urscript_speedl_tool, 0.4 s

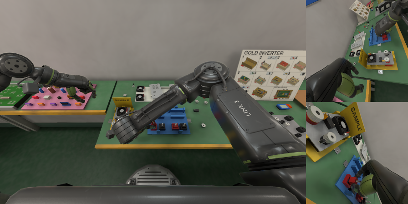R 2 455 242, 50 87 4, -6 -1 100, 7, tips 15 31 125, 15 61 126, 7 45 66, -10 42 58, -22 41 53. L -301 353 318, 0 100 0, -81 0 -58, 19, tips 15 -23 124, 15 -71 126, 7 -44 74, -10 -40 66, -21 -39 60. Base. Head 0 50. Camera 500, 0 77 64, 100 0 0

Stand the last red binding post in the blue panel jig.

speedl(in_tool([0.014, -0.001, 0.025, 0.02, 0.00, 0.02]), a=5) # right
rq_move(255) # right
set_thumb([0.000, 0.000, 0.000]) # right
set_index([0.000, 0.000, 0.000]) # right
set_middle([0.000, 0.000, 0.000]) # right
set_ring([0.000, 0.000, 0.000]) # right
set_little([0.000, 0.000, 0.000]) # right
speedl(in_tool([0.000, 0.000, 0.000, 0.00, 0.00, 0.00]), a=5) # left
rq_move(203) # left
set_thumb([0.000, 0.000, 0.000]) # left
set_index([0.000, 0.000, 0.000]) # left
set_middle([0.000, 0.000, 0.000]) # left
set_ring([0.000, 0.000, 0.000]) # left
set_little([0.000, 0.000, 0.000]) # left
set_base([0.000, 0.000, 0.000])
set_head([0.00, 0.00])
